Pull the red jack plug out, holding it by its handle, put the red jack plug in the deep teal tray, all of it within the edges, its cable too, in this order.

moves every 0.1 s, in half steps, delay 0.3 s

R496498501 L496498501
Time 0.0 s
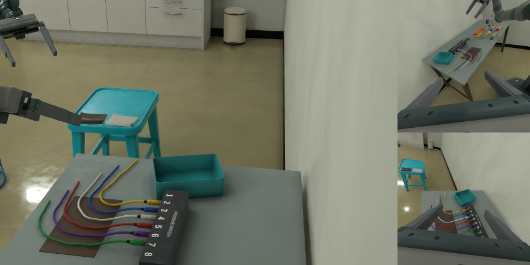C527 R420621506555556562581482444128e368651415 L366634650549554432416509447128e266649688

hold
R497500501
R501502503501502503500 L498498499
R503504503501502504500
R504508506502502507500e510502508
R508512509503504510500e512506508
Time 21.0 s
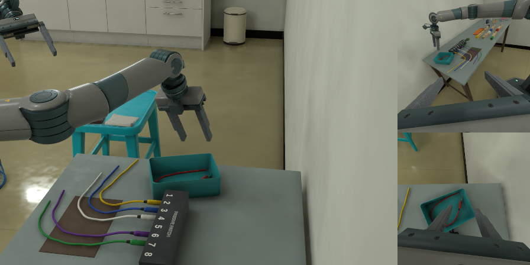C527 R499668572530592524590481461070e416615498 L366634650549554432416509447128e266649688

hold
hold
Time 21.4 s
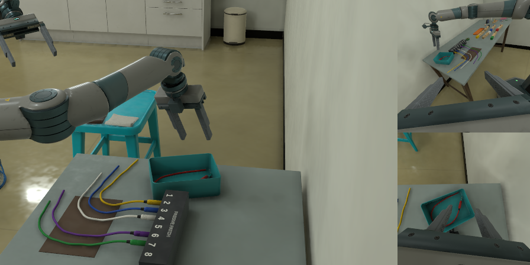C527 R499667572530592524590481461070e416615498 L366634650549554432416509447128e266649688

hold
hold
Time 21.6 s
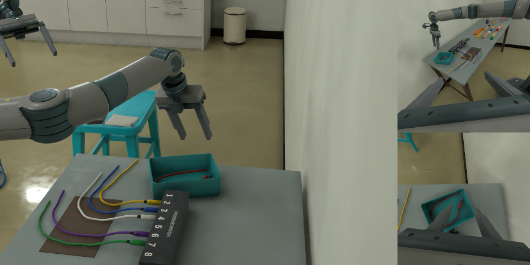C527 R499667572530592524590481461070e416615498 L366634650549554432416509447128e266649688

hold
hold
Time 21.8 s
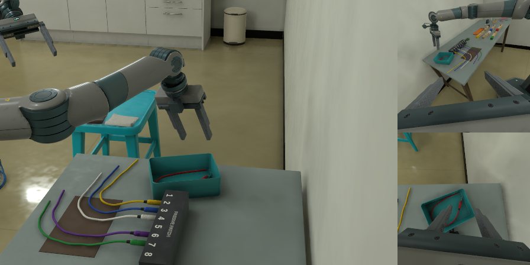C527 R499667572530592524590481461070e416615498 L366634650549554432416509447128e266649688

done
